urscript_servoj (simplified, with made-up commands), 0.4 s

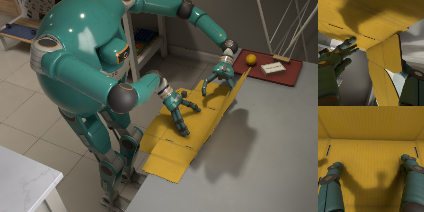R joints 90 27 -101 110 -151 82 24, 467 2 820, 68 1 -73, 6 -100 5, 126, tips 0 -76 146, 12 74 147, -12 75 146. L joints 52 57 -52 77 -44 54 16, 520 147 857, 10 -88 -46, 96 21 -20, 87, tips 0 52 145, 12 -53 147, -12 -53 146. Torso joints 471. Base. Camera 896 -901 1835, -40 62 -68, 88 47 -8
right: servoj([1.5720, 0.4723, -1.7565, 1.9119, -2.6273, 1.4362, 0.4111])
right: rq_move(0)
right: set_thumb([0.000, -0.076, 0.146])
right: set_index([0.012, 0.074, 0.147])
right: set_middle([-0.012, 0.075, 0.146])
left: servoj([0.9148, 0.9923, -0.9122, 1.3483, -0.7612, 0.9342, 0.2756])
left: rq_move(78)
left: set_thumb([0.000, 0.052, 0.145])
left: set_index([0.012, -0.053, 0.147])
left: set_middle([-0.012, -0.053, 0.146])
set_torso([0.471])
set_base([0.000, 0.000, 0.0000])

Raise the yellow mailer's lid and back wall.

right: servoj([1.5702, 0.4454, -1.7681, 1.8742, -2.6057, 1.4479, 0.3941])
right: rq_move(16)
right: set_thumb([0.000, -0.069, 0.148])
right: set_middle([-0.012, 0.068, 0.148])
left: servoj([0.9927, 0.9688, -0.9815, 1.2450, -0.8565, 0.9462, 0.2889])
left: rq_move(74)
left: set_thumb([0.000, 0.054, 0.145])
left: set_index([0.012, -0.053, 0.146])
